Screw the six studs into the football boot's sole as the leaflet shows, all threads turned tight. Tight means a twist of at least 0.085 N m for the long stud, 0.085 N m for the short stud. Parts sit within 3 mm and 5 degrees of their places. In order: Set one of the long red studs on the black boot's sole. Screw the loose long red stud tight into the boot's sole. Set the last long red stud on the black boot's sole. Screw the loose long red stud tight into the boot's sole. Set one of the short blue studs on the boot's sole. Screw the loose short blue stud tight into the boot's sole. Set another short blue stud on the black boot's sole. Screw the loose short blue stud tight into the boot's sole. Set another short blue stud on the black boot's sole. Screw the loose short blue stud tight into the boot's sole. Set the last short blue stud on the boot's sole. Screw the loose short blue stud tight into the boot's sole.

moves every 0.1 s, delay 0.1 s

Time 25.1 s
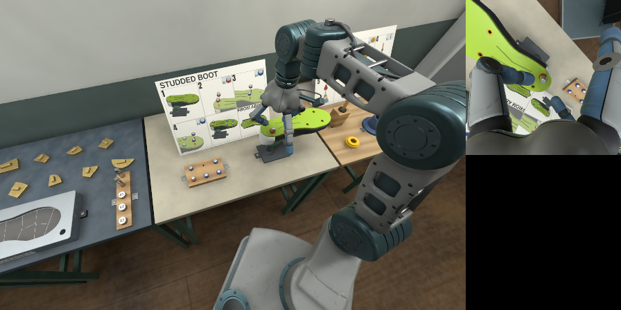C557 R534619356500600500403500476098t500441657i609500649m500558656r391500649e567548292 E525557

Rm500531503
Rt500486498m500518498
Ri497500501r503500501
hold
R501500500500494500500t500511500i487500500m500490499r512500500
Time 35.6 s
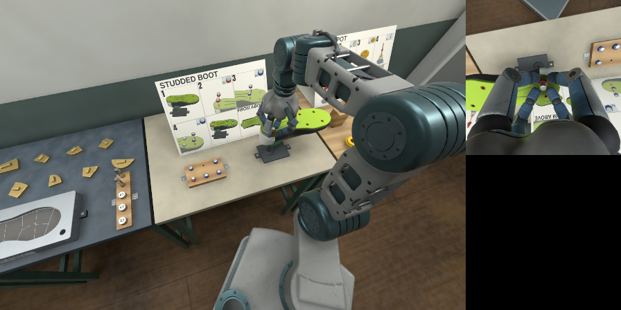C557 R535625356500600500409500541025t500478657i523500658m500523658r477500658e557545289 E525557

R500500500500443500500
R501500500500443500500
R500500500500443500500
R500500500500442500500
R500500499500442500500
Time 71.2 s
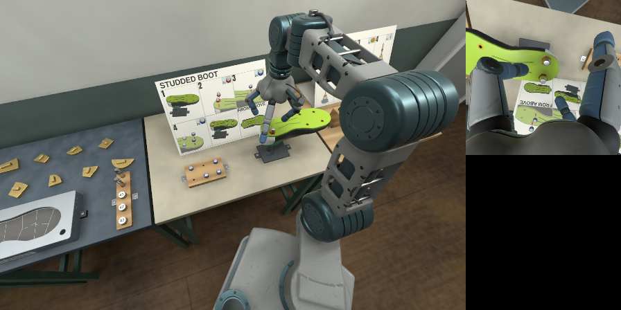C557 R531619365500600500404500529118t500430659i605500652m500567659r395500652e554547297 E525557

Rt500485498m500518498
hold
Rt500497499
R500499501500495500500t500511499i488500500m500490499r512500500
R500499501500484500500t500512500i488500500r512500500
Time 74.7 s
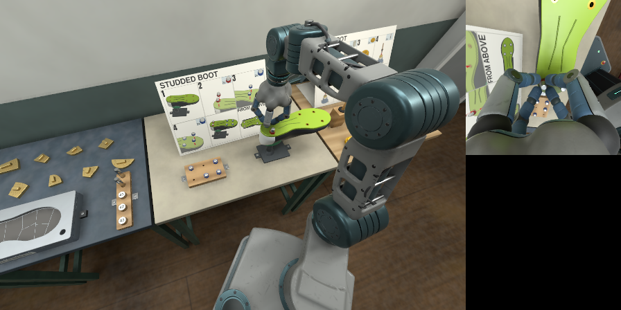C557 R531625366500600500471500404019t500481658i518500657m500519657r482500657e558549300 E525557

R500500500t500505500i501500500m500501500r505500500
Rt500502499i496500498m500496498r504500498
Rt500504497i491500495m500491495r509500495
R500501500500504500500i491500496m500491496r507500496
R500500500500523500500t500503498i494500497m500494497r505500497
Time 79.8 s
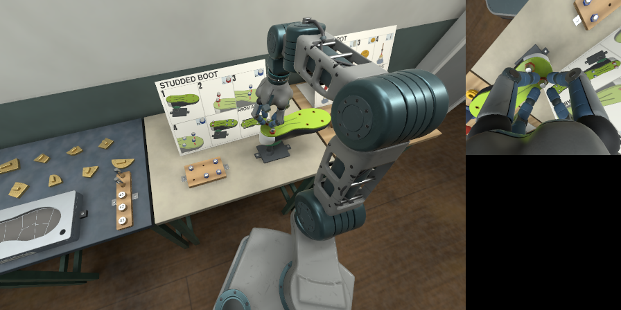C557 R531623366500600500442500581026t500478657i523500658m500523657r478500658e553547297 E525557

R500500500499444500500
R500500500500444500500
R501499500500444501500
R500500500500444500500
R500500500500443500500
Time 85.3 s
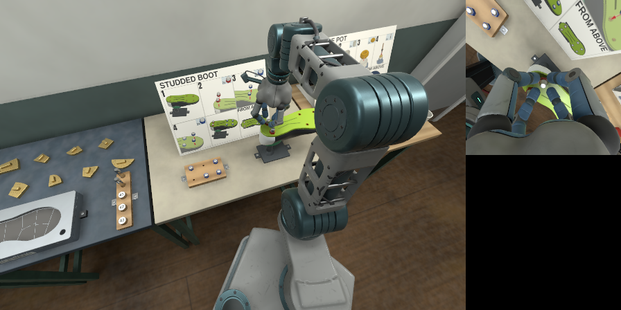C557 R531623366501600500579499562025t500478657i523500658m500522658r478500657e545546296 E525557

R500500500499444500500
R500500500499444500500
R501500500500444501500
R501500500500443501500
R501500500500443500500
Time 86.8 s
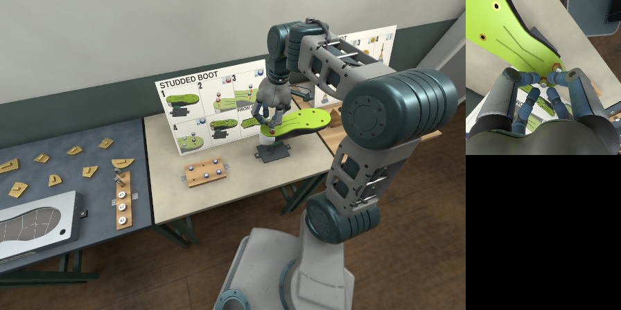C557 R531623366500600500411500454025t500478657i523500658m500522658r478500657e557548299 E525557

R500505500500444500500
R500506500500453500500t500504500i494500499m500494499r505500500
R501504500501470500500
R500501500501486500500t500504500
R500500500500495500500t500504500i498500500m500499500r505500500
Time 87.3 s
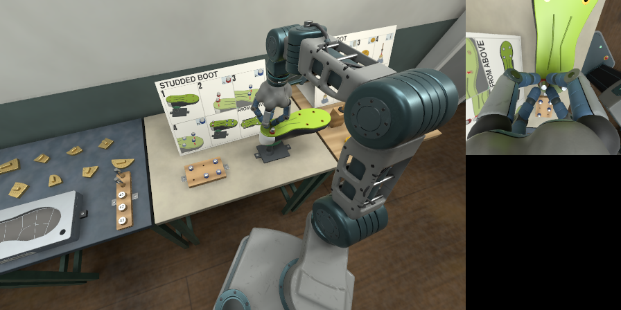C557 R531625366500600500469500405018t500481657i519500657m500518657r481500657e558549300 E525557

Rt500504500i501500500m500501500r505500500
R500500500t500504500r500500499
Rt500501500i496500499m500497499r503500499
R500500500500504500500t500502498i492500497m500493497r506500497
R500500500500523500500i494500497
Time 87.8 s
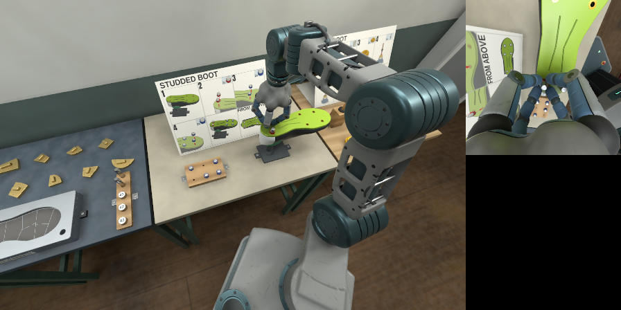C557 R531625366500600500470500405016t500484658i519500658m500519658r483500658e558549300 E525557

R500500500500543500500i495500498m500495498
R500500500500554500500t500503499i495500498m500495498r506500497
R500500500500556500500t500503499i494500498m500494498r507500497
R500500500500557500500t500504498i493500497m500493497
R500500500500557500500r507500497
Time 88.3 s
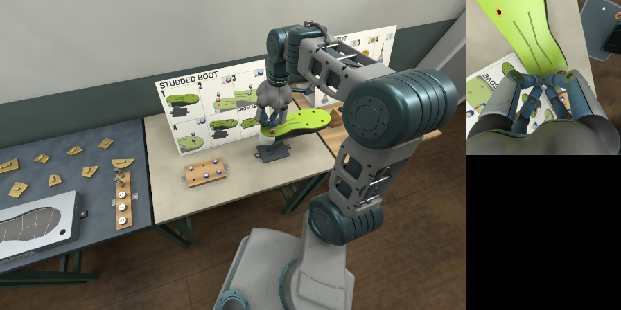C557 R531625366500600500406500465014t500484657i518500657m500517657r484500657e556548299 E525557

R500500500500557500500
R500500500500556500500
R500501500500556500500
R500501500500556500500
R500501500500557500500
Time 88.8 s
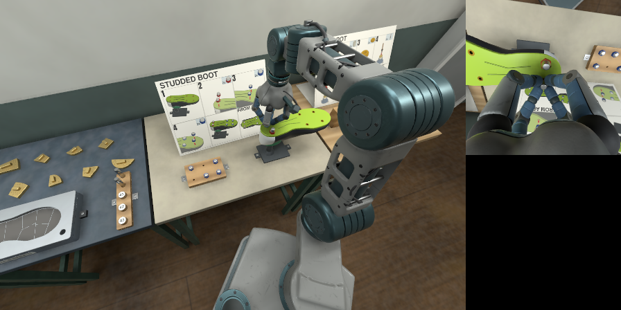C557 R531625366500600500421500562012t500485656i516500657m500516657r485500657e553547298 E525557

R500501500500557500500
R499501500500556500500
R499501500500556500500
R499501500500556500500
R499501500500557500500
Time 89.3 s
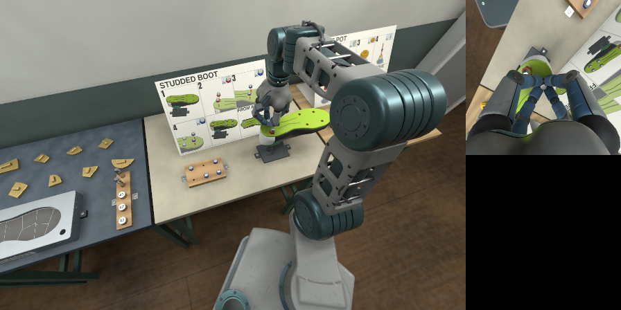C557 R531625366500600500501500600011t500485656i516500657m500516656r485500657e549547297 E525557

R500501501500557500500
R500501501500556500500t500503499i495499498m499495498r506499497
R500501501500556500500i496499498m499496498r506499497
R500501501500556500500i496499498m499496498r506499497
R499501501500556500500i496499498m499496498r506499497
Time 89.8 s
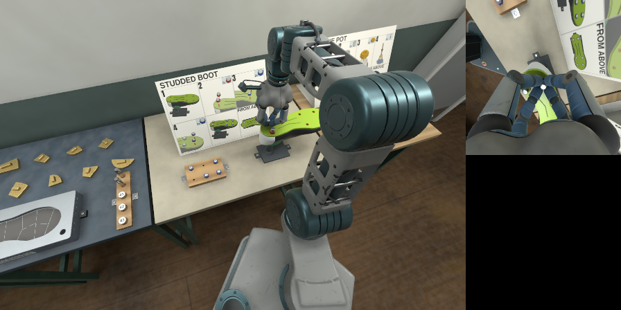C557 R531625366500600499590500543011t500485656i516500656m500515656r485500657e545546296 E525557

R500501501501557500500i496498498m499496498r506499497
R500501501501557500500i496498498m499496498r506498497
R500501501500554500500t500502499i497499499m499497499r505499498
R500501501500538500500t500501500i499500500m500499500r502500500
R500501501500521500500t500499500i501500500m500501500r499500500
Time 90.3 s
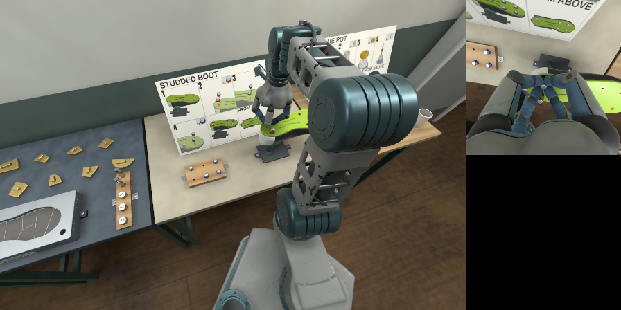C557 R531625366500600499591500458011t500485656i516500656m500515656r485500657e540546296 E525557

R500501501500509500500t500497500i503500500m500503500r497500500
R500502501t500495500i505500500m500505500r495500500
Rt500496500i504500500m500504500r496500500
Ri502500500m500503500
Ri501500500r497500500
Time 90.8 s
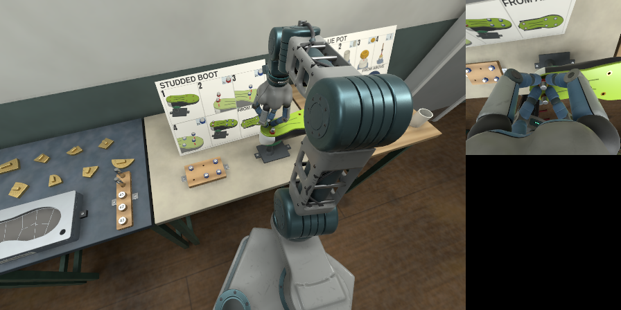C557 R531625366500600499585500447020t500480656i520500657m500520657r481500657e540546296 E525557

R500498500501488500500t500498500i501500500m500501500
R500494500501466500500t500498501i502500501m500501501
R500493500500450500500m500502501
R501496500500444500500t500499501r499500500
R501499500500443500500
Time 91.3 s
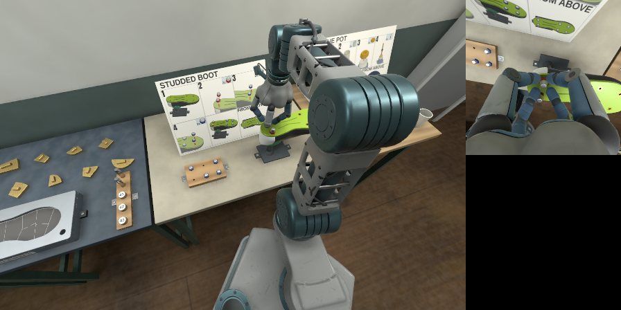C557 R531623366500600500600500495025t500478657i522500657m500522657r478500657e543546295 E525557

R500500499500444500500
R500500500500444500500
R500500500500444500500
R500500500500443500500
R500500500499443500500
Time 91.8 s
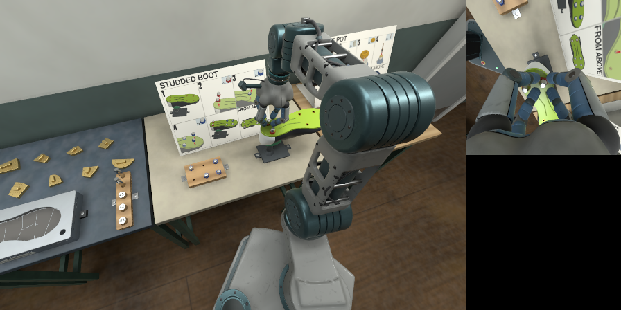C557 R531623366500600500557500582025t500478657i522500658m500522657r478500657e547546296 E525557

R500500500499444500500
R501500500500444500500
R501500500500444500500
R500500500500444500500
R500500500500444500500
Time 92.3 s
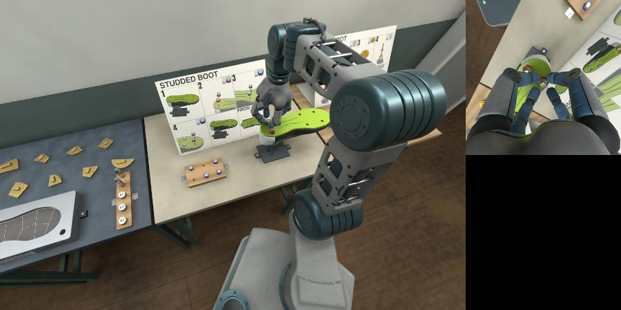C557 R531623366500600500459500591025t500478657i522500658m500522657r478500657e552547298 E525557

R500500500500443500500
R500500500500443500500
R500500500500444500500
R500499500500444500500
R500499500500444500500
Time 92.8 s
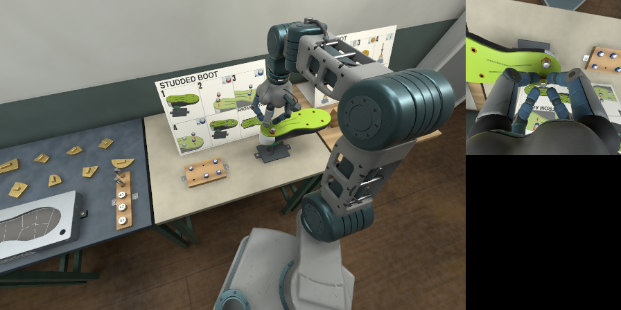C557 R531623366500600500401500513025t500478657i522500658m500522657r478500657e555547298 E525557

R500500500500444500500
R500501500500444500500
R500502500500443500500
R500505500500443500500
R501506500500453500500t500505500i495500500m500495500r504500500
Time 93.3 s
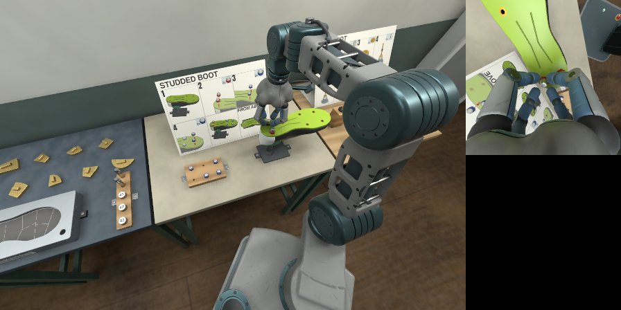C557 R531624366500600500437500423025t500478657i522500658m500522657r478500657e558548300 E525557

R501503500500471500500
R500501500500486500500t500505500i495500500m500495500r504500500
Rt500505500i495500500m500495500r505500500
R500500500t500501500i495500500m500500499
Ri500500499m500500499r505500500
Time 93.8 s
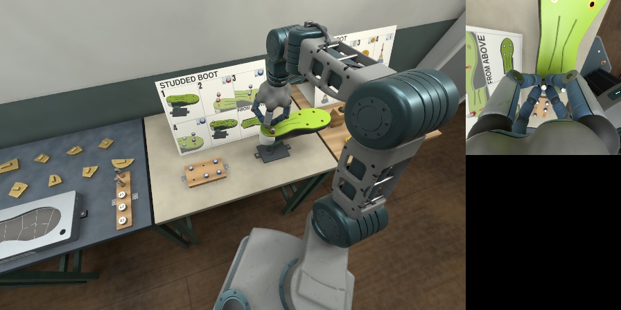C557 R531625366500600500471500404016t500483658i517500658m500519658r483500657e558549300 E525557

Rt500503498i497500498m500496498r501500499
R500501500500503500500t500507497i492500496m500491497r506500497
R500501500500522500500t500506498i492500497r504500497
R500500500500543500500m500493497
R500500500500555500500m500493497r505500497
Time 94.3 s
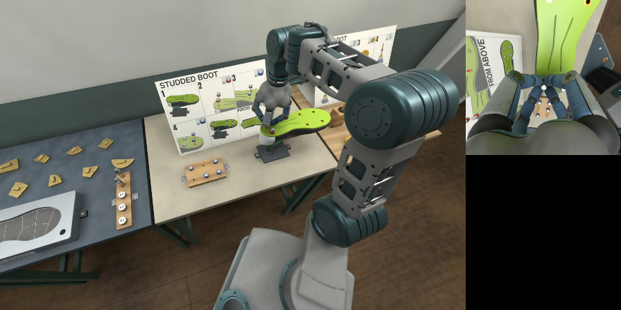C557 R531625366500600500452500413014t500484658i516500658m500518658r484500657e558548300 E525557

R499501500500557500500t500505498i492500497m500492497r506500498
R499501500500557500500i491500496m500492497r506500498
R499501500500557500500
R499502500500557500500t500504498
R499502500500557500500i492500496r505500497
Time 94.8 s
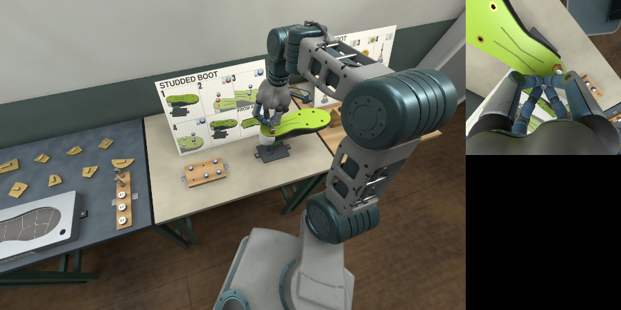C557 R531625366500600500400500495011t500486657i515500658m500516657r485500657e555547299 E525557

R499502501500557500500
R499502501500557500500
R499501501500557500500
R499501501500557500500
R500502501500557500500
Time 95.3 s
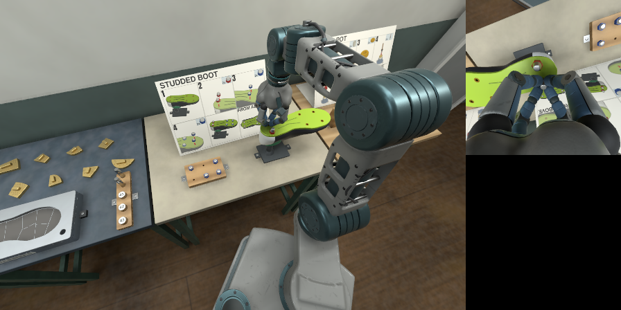C557 R531625366500600500443500582011t500486657i515500657m500515657r485500656e552547298 E525557

R500502501500557500500
R500501501500557500500e496500499
R500501501500557500500
R500501501500557500500
R500501501500557500500
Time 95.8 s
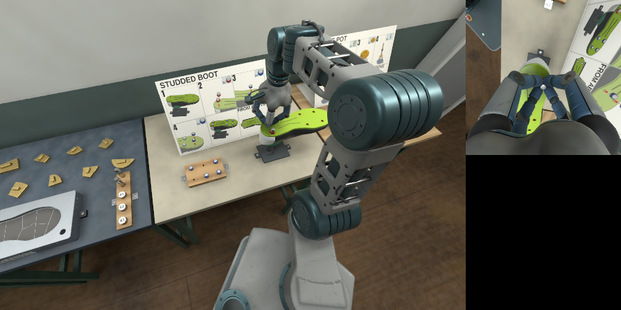C557 R531625366500600500549500587010t500486657i514500657m500515657r485500656e548547297 E525557

R500501501501557500500
R500501501501557500500
R500501501500557500500
R500501500500557500500
R500501500500557500500
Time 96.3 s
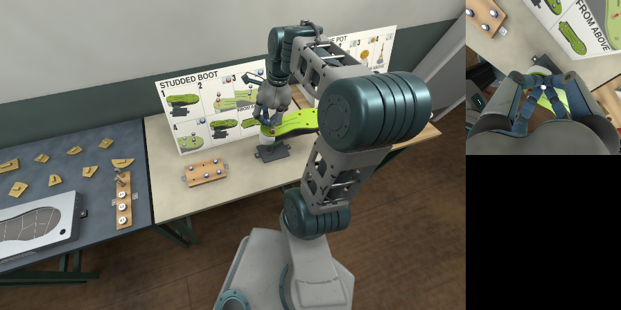C557 R531625366500600500599500514010t500486657i514500657m500515657r485500656e544546296 E525557

R500501500500554500500t500503499i494500497m500496498r504500498
R500501500500539500500t500501499i498500499m500499499r501500499
R500501500500522499500t500499500i501500500m500501500r499500500
R500501500500510499500t500496500i503500500m500503500r497500500
R500501500500503500500t500495500i505500500m500505500r495500500
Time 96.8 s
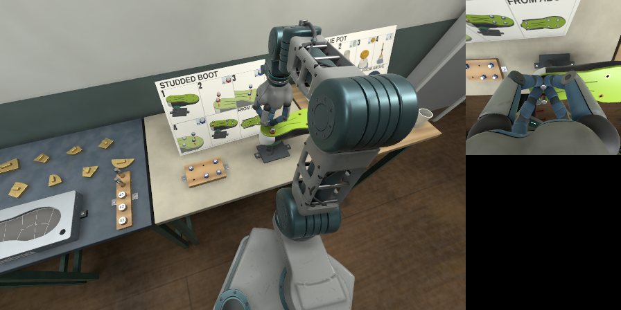C557 R531625366500600500585500448012t500485657i515500657m500516657r484500656e541546295 E525557

Rt500492500i508500500m500507500r492500501
Rt500495500i508500500m500506500r493500501
Ri504500500m500503500r497500501
R500498500500488500500i501500500
R501495500500468500500m500499500
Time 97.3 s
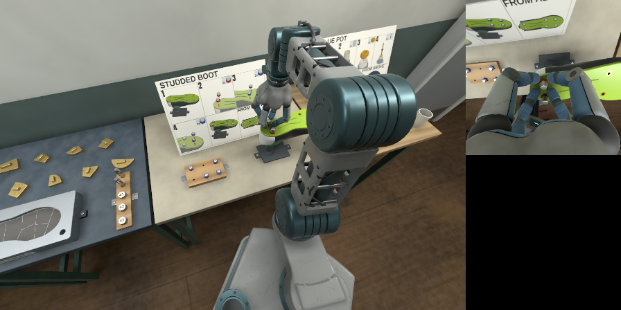C557 R531625366500600500586500448026t500478657i524500657m500523657r477500657e541546295 E525557

R501494500500452500500
R500496500500447500500
R500498500500446500500
R500500500500446500500
R500500500500446500500
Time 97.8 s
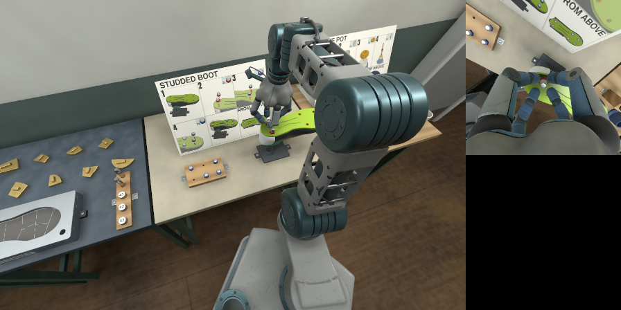C557 R531623366500600500591500540026t500478657i523500657m500522657r477500657e545546296 E525557

R500500500500446500500
R500500500499446500500
R501500500499447500500
R500500500500447500500
R500500500500446500500
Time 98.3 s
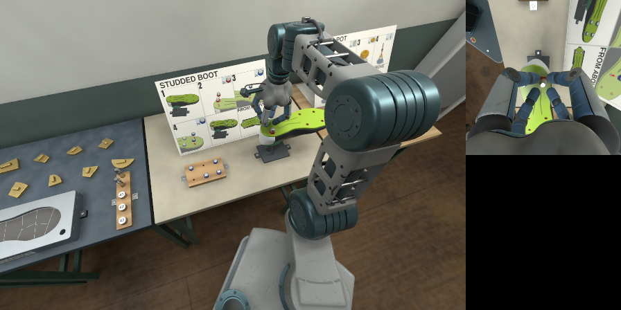C557 R531623366500600500528500596026t500478657i523500657m500522657r477500657e550547297 E525557

R500500500500446500500
R500500500500446500500
R500500500500446500500
R500500500500446500500
R500500500499446500500
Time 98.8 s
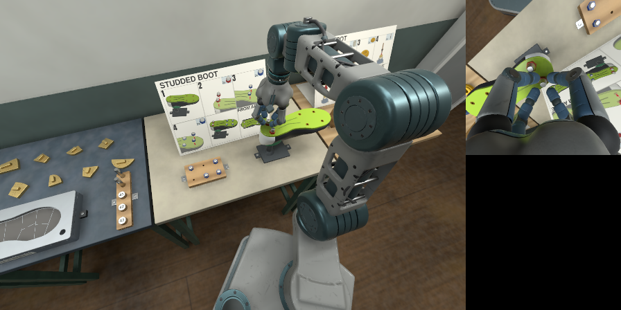C557 R531623366500600500436500577026t500478657i523500657m500522657r477500657e553547298 E525557

R500500500500447500500
R500500500500447500500
R500500500500446500500
R500500500500446500500
R501500500500446500500
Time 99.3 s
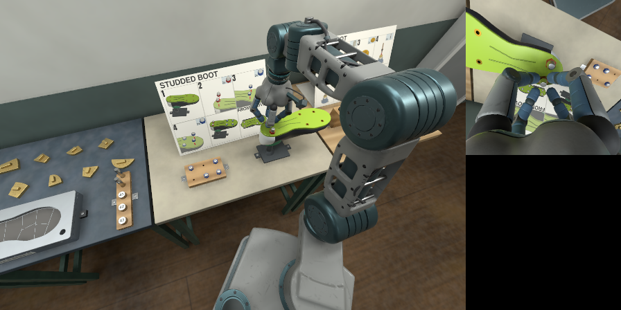C557 R531623366500600500400500490026t500478657i523500657m500522657r477500657e556548299 E525557

R501502500500446500500
R500507500500446500500
R500509500500456500500t500504500i496500500m500496500r505500500
R500505499500472500500
R500501499500486500500i496500500m500496500r505500500
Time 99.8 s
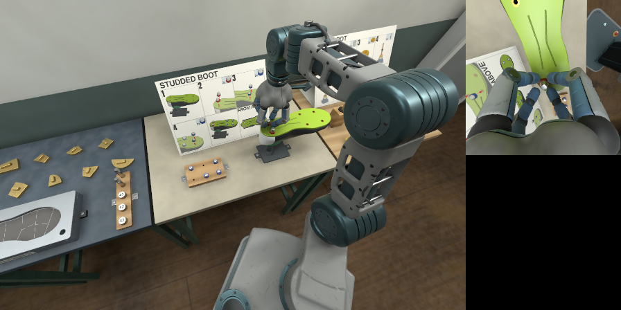C557 R531626366500600500444500417023t500479657i522500657m500521657r479500657e558549300 E525557

Rt500504500i495500500m500496500r505500500
R500500500500499500500t500504500m500496500r505500500
Rt500504500i500500501m500501500r501500500
Rt500503498i494500497m500494497r506500497
R500501500500504500500t500507496i487500493m500487493r513500493
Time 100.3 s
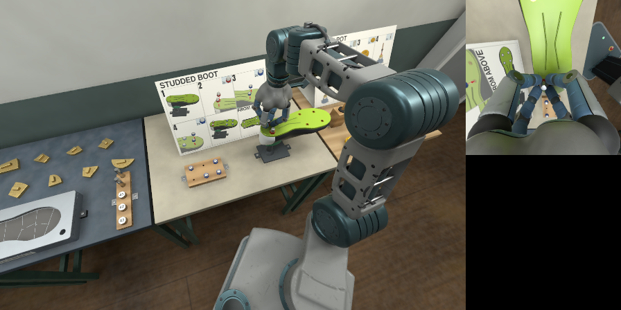C557 R531626366500600500451500413016t500483658i519500658m500519658r483500658e558549300 E525557

R500501500500522500500t500510493i481500489m500481489r519500489
R500500500500543500500t500510494m500482490
R500500500500554500500i483500491m500483491r517500490
R500500500500556500500
R500500500500556500500t500509496
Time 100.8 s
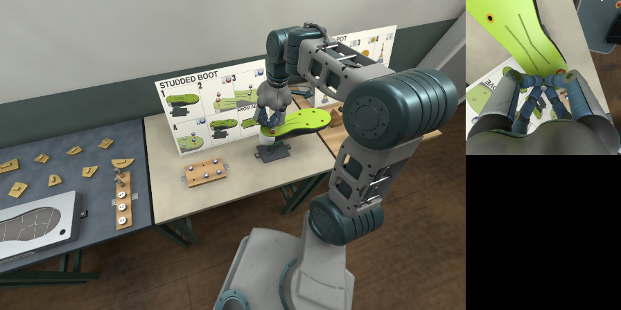C557 R531626366500600500406500466013t500484656i517500657m500517656r484500657e557548299 E525557

R500500500500556500500
R500500500500556500500
R500500500500556500500
R500500500500556500500
R500500500500556500500
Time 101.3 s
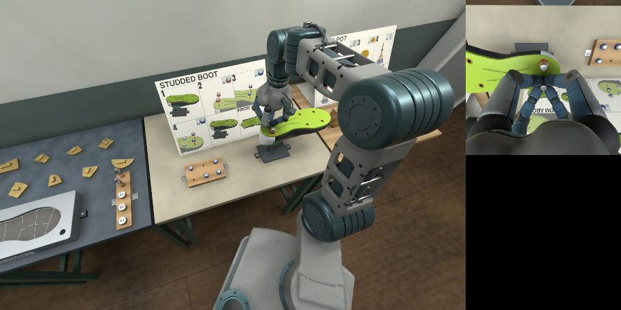C557 R531626366500600500421500562013t500484656i517500657m500517656r484500657e554547298 E525557

R499500500500556500500
R499500500500556500500
R499500500500556500500
R499500500500556500500
R500500501500556500500
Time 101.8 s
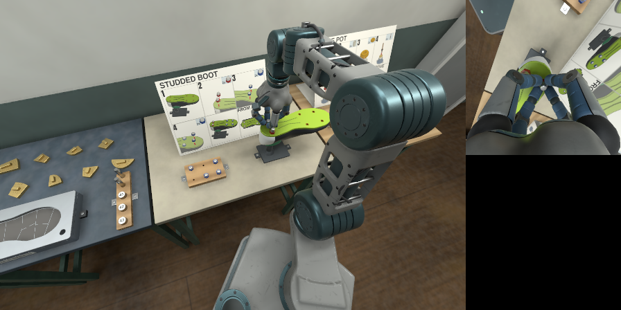C557 R531626366500600500511500599013t500484656i517500657m500516656r484500657e550547297 E525557

R500500501500556500500
R500500501500556500500
R499500501500556500500
R499500501501556500500
R500500501501556500500
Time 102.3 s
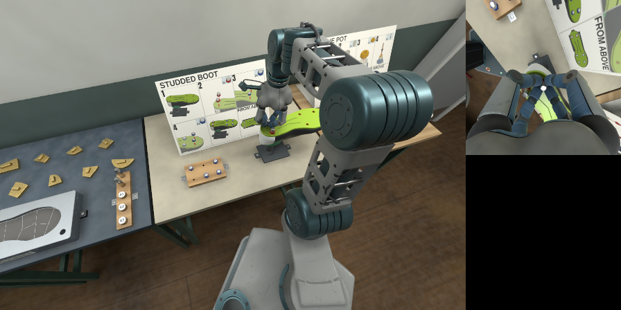C557 R531626366500600500590500544013t500484656i517500657m500516656r484500657e545546296 E525557

R500500501500556500500
R500501501500556500500
R500501501500556499500
R500501501500555499500e494500499
R500501501500550500500
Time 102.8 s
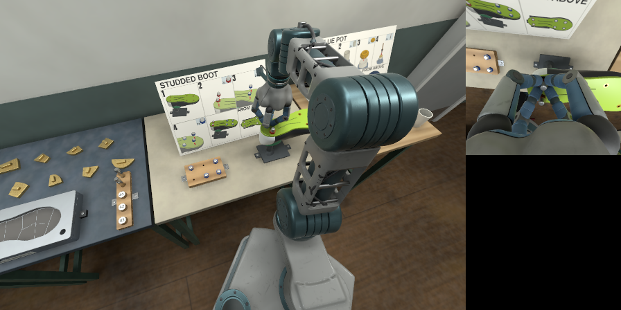C557 R531626366500600500585500447013t500484656i516500657m500516656r484500657e541546296 E525557

R500501501500544500500
R500501501500537500500
R500501500500530500500
R500501500500524500500
R500501500500518500500
